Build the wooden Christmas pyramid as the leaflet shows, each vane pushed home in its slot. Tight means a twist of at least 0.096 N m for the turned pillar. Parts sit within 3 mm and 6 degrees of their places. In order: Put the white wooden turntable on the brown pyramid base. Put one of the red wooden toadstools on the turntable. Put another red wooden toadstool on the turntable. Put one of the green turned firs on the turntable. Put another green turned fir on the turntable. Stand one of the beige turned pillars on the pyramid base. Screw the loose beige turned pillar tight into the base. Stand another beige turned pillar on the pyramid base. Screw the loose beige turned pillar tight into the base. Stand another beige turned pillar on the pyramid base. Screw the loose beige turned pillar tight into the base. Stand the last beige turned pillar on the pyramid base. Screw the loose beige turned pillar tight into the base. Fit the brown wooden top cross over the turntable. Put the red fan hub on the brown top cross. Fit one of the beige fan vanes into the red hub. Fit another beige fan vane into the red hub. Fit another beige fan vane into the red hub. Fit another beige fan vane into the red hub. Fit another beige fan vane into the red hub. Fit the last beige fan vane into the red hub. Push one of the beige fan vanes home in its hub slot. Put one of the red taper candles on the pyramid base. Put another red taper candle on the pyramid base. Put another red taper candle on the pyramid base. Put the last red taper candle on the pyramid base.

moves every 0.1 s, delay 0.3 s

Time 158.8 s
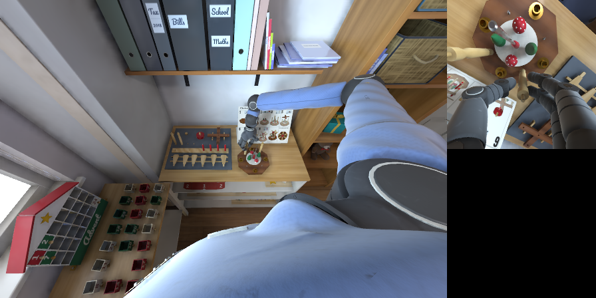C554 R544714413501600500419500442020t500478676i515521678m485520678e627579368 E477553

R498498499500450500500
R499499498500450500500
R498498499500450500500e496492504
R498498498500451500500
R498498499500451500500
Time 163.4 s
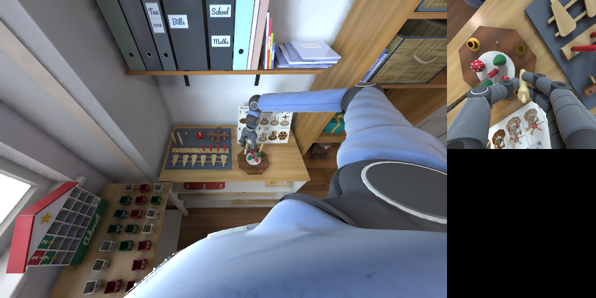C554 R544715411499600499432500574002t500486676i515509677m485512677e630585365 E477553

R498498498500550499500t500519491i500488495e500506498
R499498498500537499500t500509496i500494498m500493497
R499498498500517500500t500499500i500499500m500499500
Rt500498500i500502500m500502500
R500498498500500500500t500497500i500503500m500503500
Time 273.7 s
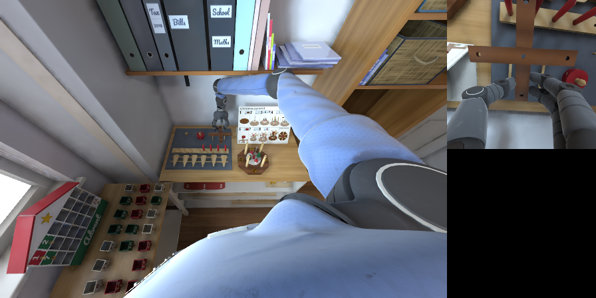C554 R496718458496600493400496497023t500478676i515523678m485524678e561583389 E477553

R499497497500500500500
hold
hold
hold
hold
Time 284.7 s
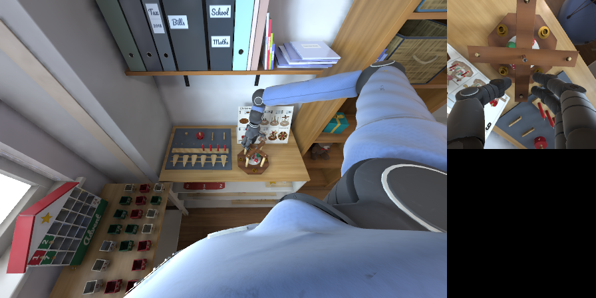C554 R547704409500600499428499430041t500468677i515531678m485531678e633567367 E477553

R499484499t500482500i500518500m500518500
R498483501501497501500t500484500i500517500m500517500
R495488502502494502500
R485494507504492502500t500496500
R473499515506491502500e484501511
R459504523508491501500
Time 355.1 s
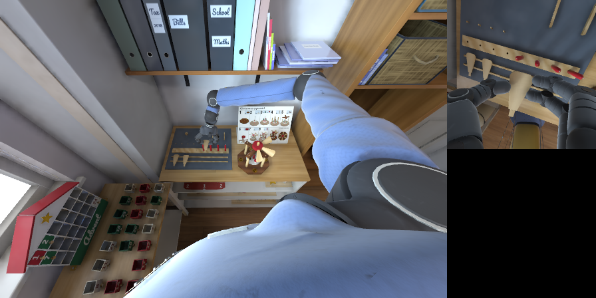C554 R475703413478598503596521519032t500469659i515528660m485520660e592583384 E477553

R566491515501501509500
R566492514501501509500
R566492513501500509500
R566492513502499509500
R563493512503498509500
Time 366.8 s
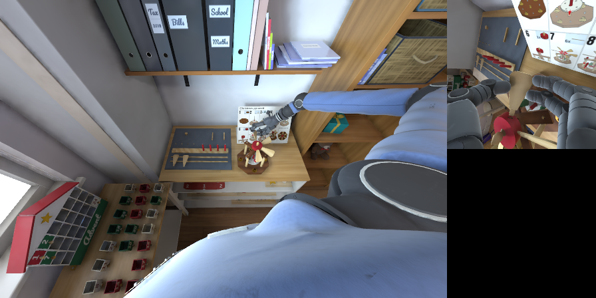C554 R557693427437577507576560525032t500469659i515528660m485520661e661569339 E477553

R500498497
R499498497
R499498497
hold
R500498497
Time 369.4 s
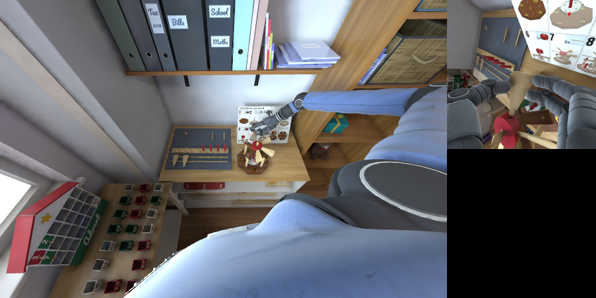C554 R557693428437577507576560525032t500470659i515528660m485520661e661569339 E477553

R500498496
R500498496
R500499496
hold
R499499497
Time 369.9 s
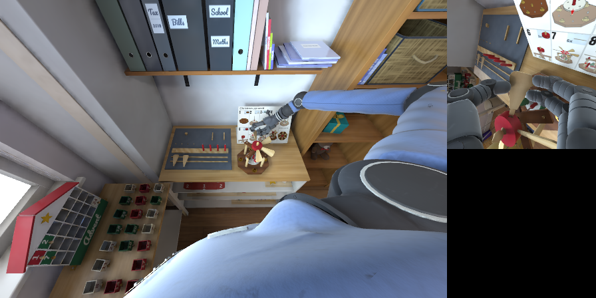C554 R557693427437577505576560526032t500470659i515528660m485520661e660570340 E477553

R499498497
R499498496
hold
R500498497
R499498497
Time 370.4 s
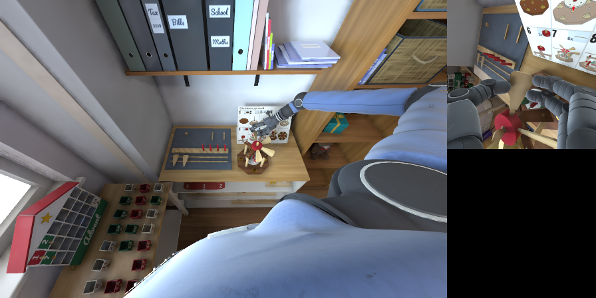C554 R557693426437577505576560526032t500470659i515528660m485520661e661569340 E477553

R499499496
R499499496499500500500
R499499496
R499499496499499499500
R499499495499499498500
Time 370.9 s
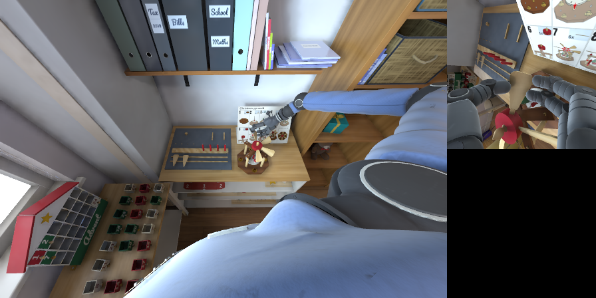C554 R557693425437577505576560526032t500470659i515528660m485520661e661569339 E477553

R498499496498499498500
R498500495498499498500
R498500495499500498500t500507496i500496499m500496497
R499500495499500498500
R499499495499500498500
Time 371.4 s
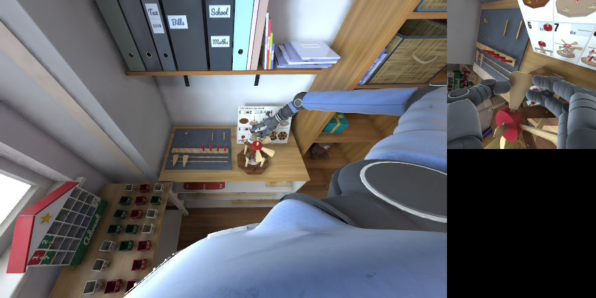C554 R556694424438579502576559525032t500470659i515528660m485520661e661569340 E477553

R499499495
R499499495
R500498496
R499498499
hold
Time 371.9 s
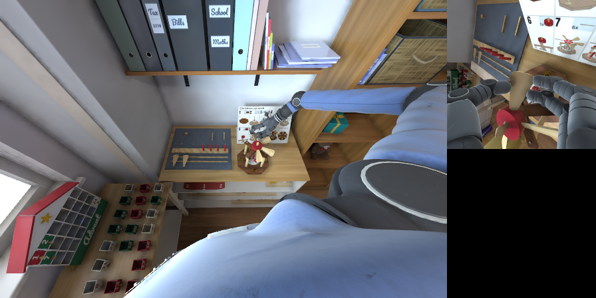C554 R556694422441580500578558524032t500470659i515529660m485521661e660569341 E477553

hold
hold
hold
hold
R502499500500503499500
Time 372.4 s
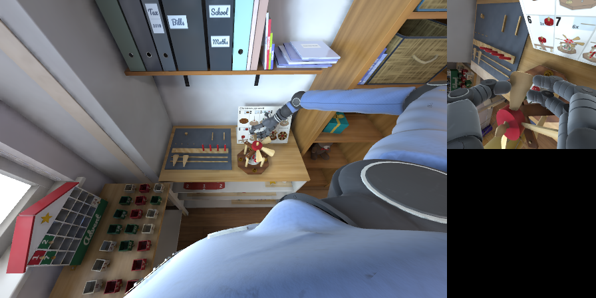C554 R556694422441580500578558524032t500470658i515529660m485521661e660569341 E477553

R506499501500508499500
R511498499500514499500
R514498496500519499500
R518498494500524500500
R520498491501528500500
R521498488501530500500
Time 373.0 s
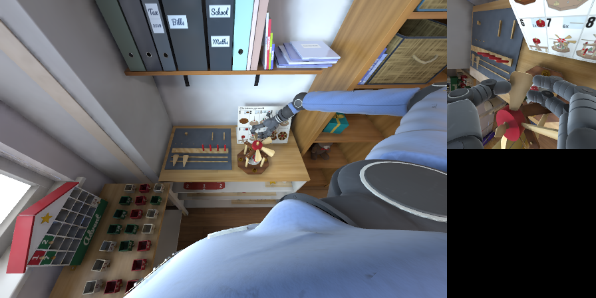C554 R559695422442581506581557515032t500470658i515529661m485521661e663569337 E477553

R520498486501531500500
R519499484501531500500
R516499482500530500500
R513498483500526500500
R509498485501522500500
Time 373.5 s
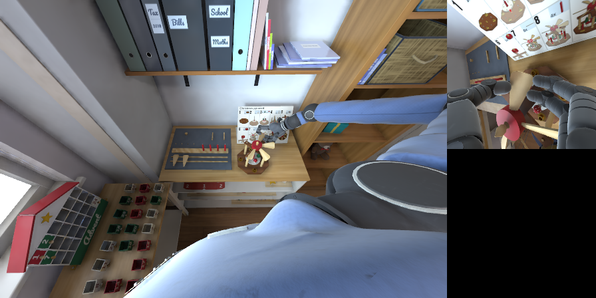C554 R569695419453582533579556474032t500470658i515529661m485521661e672563324 E477553

R506498488501516500500t500506498i500494498
R503499491500510500500t500504498i500496498m500496498
R501498495500505499500t500501500i500498500m500499500
Rt500499500i500501500m500501500
Rt500498500i500503500m500503500
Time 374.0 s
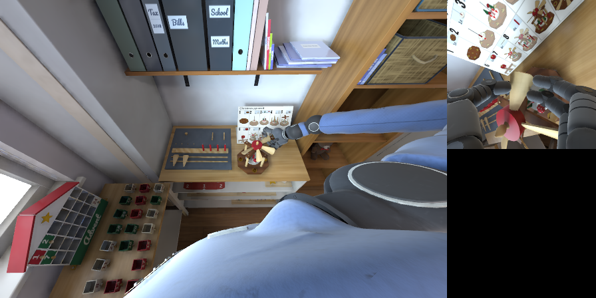C554 R576695412471581551560557443032t500470659i515529660m485521661e676560319 E477553

Rt500496500i500504500m500504500
Rt500495500i500505500m500505500
Rt500498500i500502500m500509500
Ri500499500
R500498499t500499500i500501500m500507500
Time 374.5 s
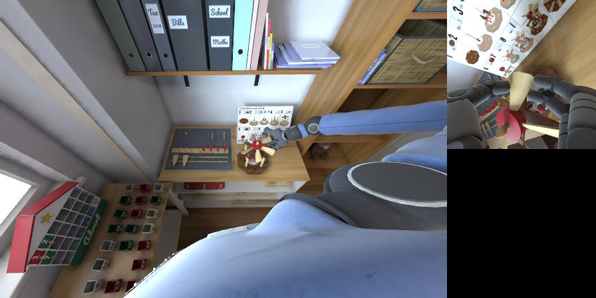C554 R577695411474581552558556441036t500468659i515531660m485523661e676560318 E477553

R506494499t500499500i500501500
R511490499
R508488500499497497500m500501499
R498489501498494494500
R482486506497491492500
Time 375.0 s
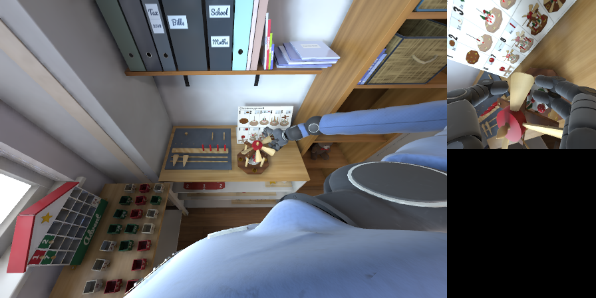C554 R578694411474581552558556441045t500465659i515533661m485532661e676559318 E477553

R469482510496490491500
R455477512496490491500
R445474513496490492500e471515544
R439474512495491492500
R436474512495492492500
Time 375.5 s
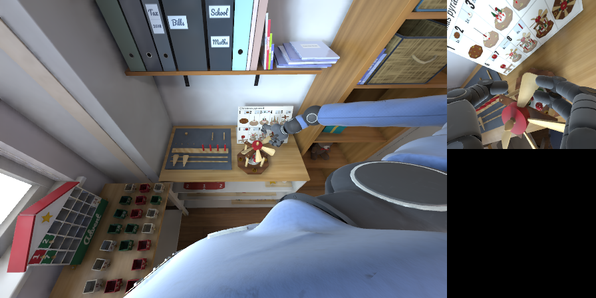C554 R573688414477586546569548446046t500465659i515534661m485533660e674560322 E477553

R434479509496492493500
R435483506496492494500
R434487502496493494500e445511552
R434491499496493494500e441508550
R433496496497493495500
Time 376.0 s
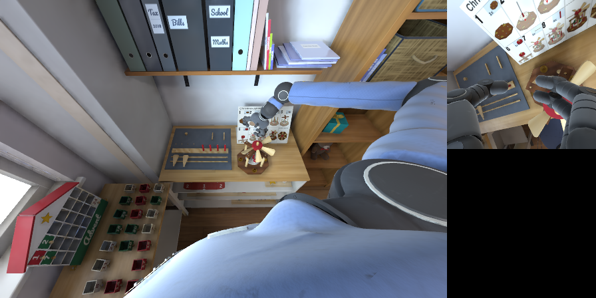C554 R544677419481591536583534455046t500465659i515534661m485533660e655569346 E477553

R434501493497493495500
R435505490496492495500
R435507489496492495500
R436511489496492496500e435509528
R436514488496492496500e434492528
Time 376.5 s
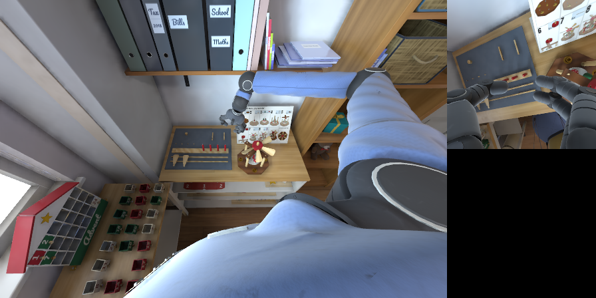C554 R510674419486595527591524465046t500465659i515534661m485533660e625574371 E477553

R438515488496492497500e432479526
R439516489496492497500e433488520
R441520489496491497500e437507512
R442525489495490498500e438517507
R445529489495490498500
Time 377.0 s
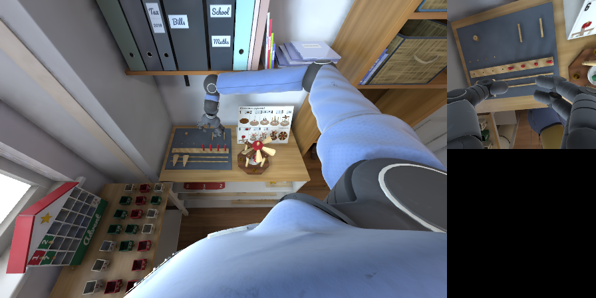C554 R477681413490598518596514478046t500465659i515534661m485533660e589573387 E477553

R447534490496490498500
R451540490497489498500
R457545491497489498500
R467550492497489497500
R476549495498490498500
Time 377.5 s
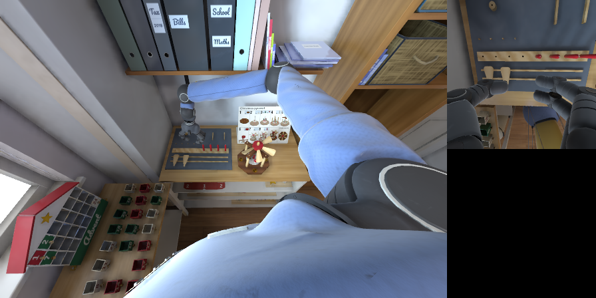C554 R447696408493599507600508494046t500465659i515534661m485533660e555579391 E477553

R485546496499491498500e470531486
R492540497500493499500
R497533498500494499500
R499525499501496499500
R499516499501498500500
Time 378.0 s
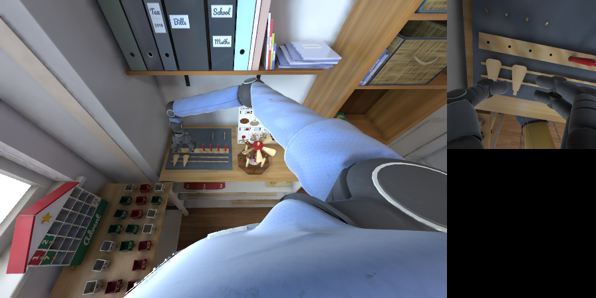C554 R432721405497600500599503513046t500465659i515534661m485533660e531593385 E477553

R500511498
hold
R500501499
hold
hold
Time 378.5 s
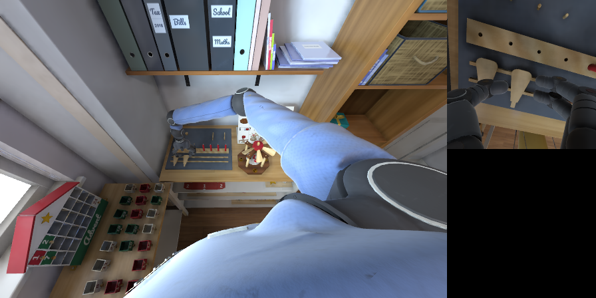C554 R430734405499600500598501519046t500465659i515534661m485533660e526600382 E477553

hold
R500502499
R500506499500500499500
R499508498
R499508499
R500507499
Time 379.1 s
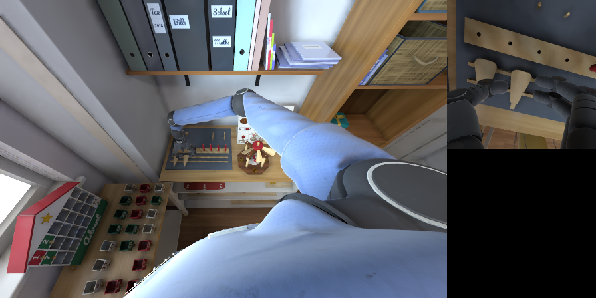C554 R430735405498600500598502519046t500465659i515534661m485533660e526601381 E477553

R500506499
R500503499
Rt500503500i500497499m500496500
Ri500496499m500495500
Rt500503500i500495500
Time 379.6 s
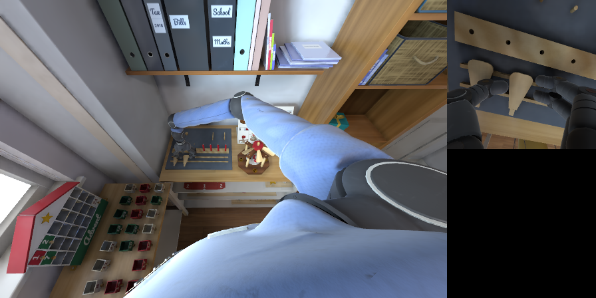C554 R430740405499600500598501519046t500465659i515534661m485533660e523603380 E477553

Rt500506500i500495500m500495500
Ri500495500m500495500
Ri500495500m500495500
Rt500498500i500499500m500495500
Rm500495500
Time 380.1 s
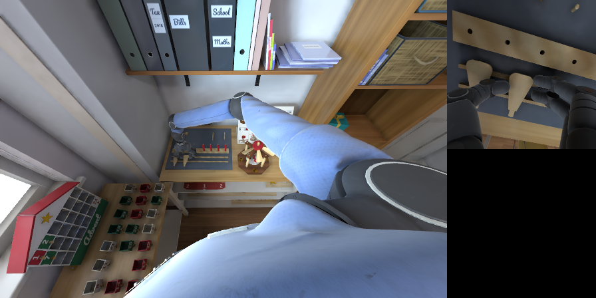C554 R430740405499600500598501519038t500469659i515529660m485528660e523604380 E477553

Rt500500499i500499499m500501500
Rt500504499i500498499m500500499
Rt500505498i500497499
Rt500504499m500499499
Ri500496499m500497500
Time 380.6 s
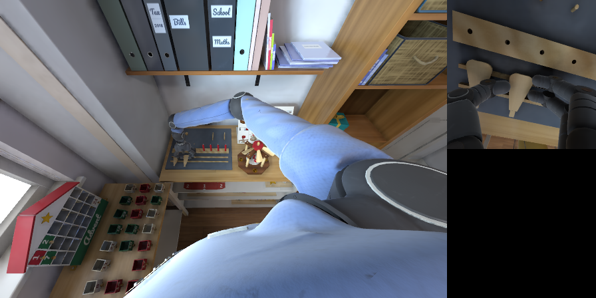C554 R430740405499600500598501519034t500469659i515528660m485523660e523604380 E477553

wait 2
R500496499m500497499
R500492499t500505498
R499487499
R500482499i500496498
R503471500500500502500
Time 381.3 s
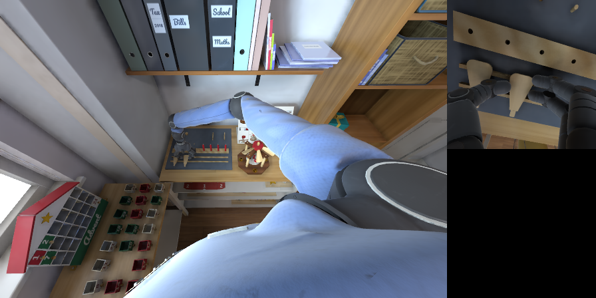C554 R431740405499600500598501519033t500470659i515527660m485523660e523603380 E477553

R509460501500500504500
R521451503500499505500i500495499m500497498
R533448506500499506500t500506498m500496498
R545453509500499507500
R553462510500498508500i500495498
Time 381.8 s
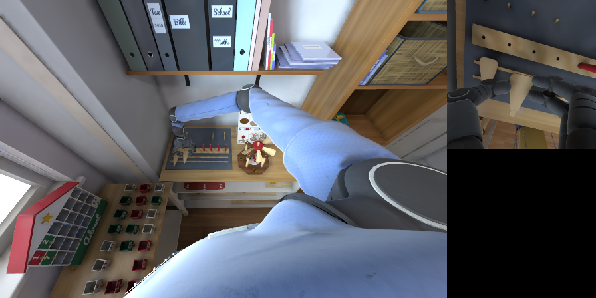C554 R433726406495600501598504519033t500470659i515528660m485523660e532597384 E477553

R558472510500498508500
R560478511501499508500
R562483512501499508500
R565485512501499508500
R567488512501499507500
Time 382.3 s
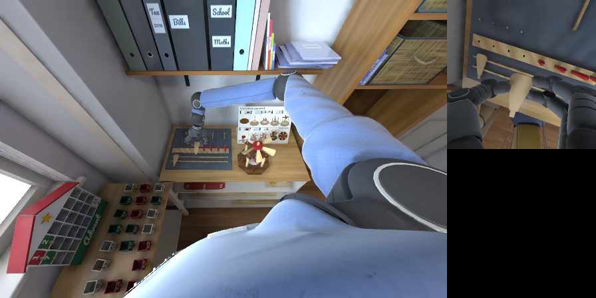C554 R458705411482598502596517522033t500470659i515527660m485523660e568585388 E477553

R567490512501500508500
R566491512501500508500e569490470
R566492512501500508500e563488469
R566492513501500508500
R567494513501500507500
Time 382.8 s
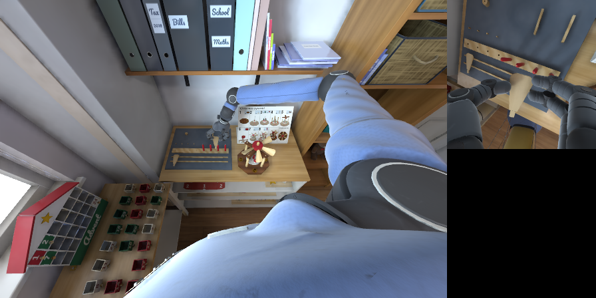C554 R492699418468595505592530524033t500470659i515527660m485523660e609580378 E477553

R566493513501500507500
R565493513501500508500
R563493512501500508500
R559494510501501507500
R550495508501501507500
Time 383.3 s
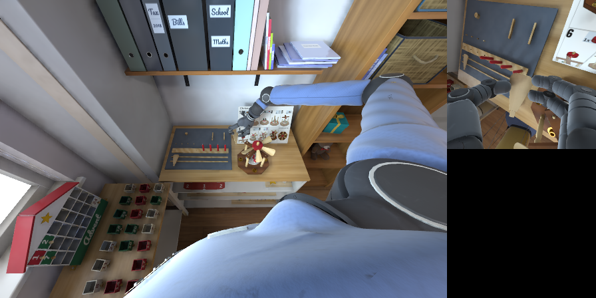C554 R526695425456589507588541525033t500470659i515527660m485523660e640574360 E477553

R541495507501501507500
R532497503500502507500
R523497499499502507500
R513498494499502505500
R503499491500501503500
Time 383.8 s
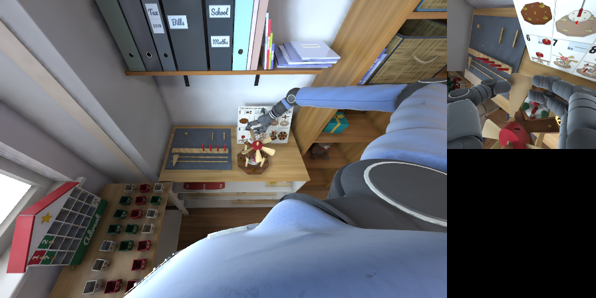C554 R553693431444583509582552525033t500470659i515527660m485523660e656570345 E477553

R499499492
hold
hold
hold
hold
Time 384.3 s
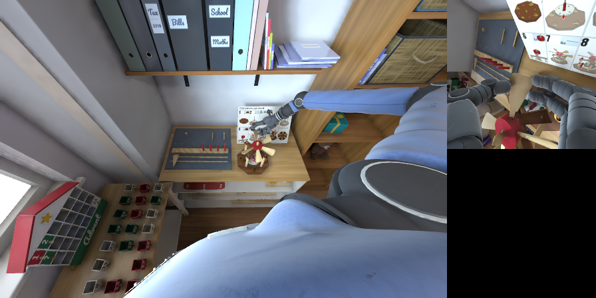C554 R558693429439579509578558522033t500470659i515527660m485523660e661569339 E477553

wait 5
R499498498500499500500
R499497497
R499498497
R499498497
R499498496
hold
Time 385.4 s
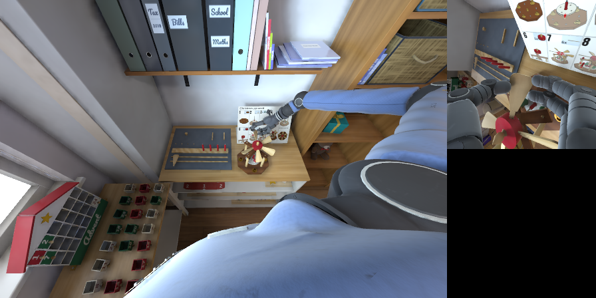C554 R557693428439579508578558523033t500470659i515527660m485523660e661569339 E477553

R500499497
R500499497
R500498496
R499498496
R499498496500499500500
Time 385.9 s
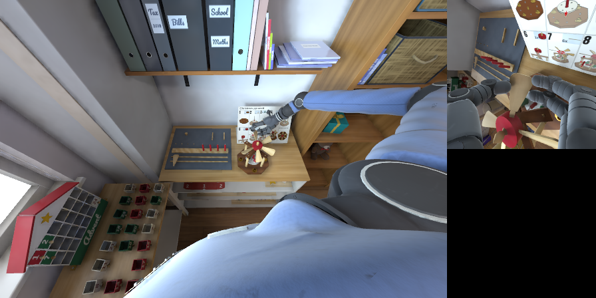C554 R557693427439579508578558523033t500470659i515527660m485523660e662569339 E477553

R499499496
R499499497e497498505
R498499496499499500500e497498504
R498498496
R498500495498499499500
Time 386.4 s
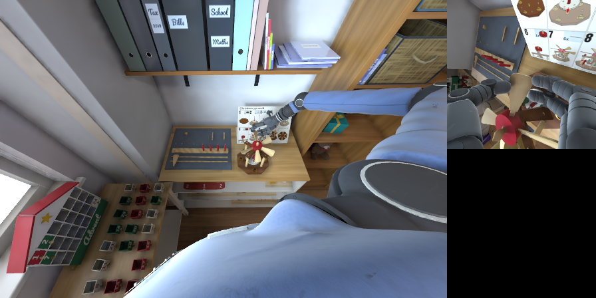C554 R557693426439579508578558524033t500470659i515527660m485523660e662568339 E477553

R498500496
R498500496498499500500
R499500495
R499500495498500500500
R499499495
